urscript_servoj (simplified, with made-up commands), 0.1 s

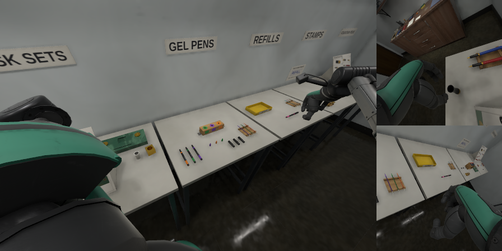R joints 81 -5 -21 26 14 -68 9, 727 -92 268, 0 -1 -100, 100 9 0, 26, tips 16 19 107, 16 76 108, 6 43 75, -10 40 66, -22 39 60. L joints 73 72 120 89 -95 -42 17, -325 651 129, 0 -1 -100, 100 -9 0, 38, tips 15 -21 124, 24 -73 125, 6 -74 125, -10 -40 66, -21 -39 59. Torso joints 361. Base. Head 35 38. Camera 83 50 580, 63 45 -63, 57 -82 -2
right: servoj([1.4167, -0.0886, -0.3644, 0.4583, 0.2467, -1.1883, 0.1618])
right: rq_move(185)
right: set_thumb([0.016, 0.019, 0.107])
right: set_index([0.016, 0.076, 0.108])
right: set_middle([0.006, 0.043, 0.075])
right: set_ring([-0.010, 0.040, 0.066])
right: set_little([-0.022, 0.039, 0.060])
left: servoj([1.2767, 1.2602, 2.0989, 1.5516, -1.6652, -0.7260, 0.3019])
left: rq_move(155)
left: set_thumb([0.015, -0.021, 0.124])
left: set_index([0.024, -0.073, 0.125])
left: set_middle([0.006, -0.074, 0.125])
left: set_ring([-0.010, -0.040, 0.066])
left: set_little([-0.021, -0.039, 0.059])
set_torso([0.361])
set_base([0.000, 0.000, 0.0000])
set_head([0.6112, 0.6560])

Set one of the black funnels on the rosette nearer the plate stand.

right: servoj([1.4214, -0.0903, -0.3641, 0.4477, 0.2470, -1.1829, 0.1604])
right: rq_move(184)
right: set_thumb([0.016, 0.018, 0.107])
right: set_middle([0.006, 0.043, 0.074])
right: set_little([-0.021, 0.039, 0.060])
left: servoj([1.2702, 1.3034, 2.1552, 1.5121, -1.7061, -0.6707, 0.3322])
left: set_thumb([0.015, -0.020, 0.124])
left: set_ring([-0.010, -0.041, 0.066])
set_base([0.000, 0.000, -0.0001])
set_head([0.6112, 0.6549])
